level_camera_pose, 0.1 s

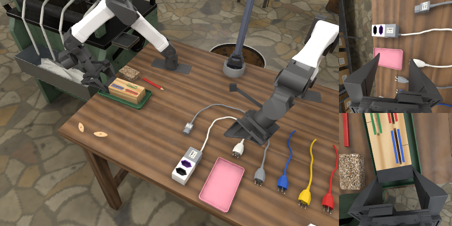R -262 770 841, 43 88 -21, -45 1 -89, 75. L 202 649 493, -51 84 -17, 56 47 68, 75. Camera 1647, 0 75 66, 100 0 0
R435693460543588479455501411075 L551662373449584483556547568075

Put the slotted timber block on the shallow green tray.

R435692460545587479454501411075
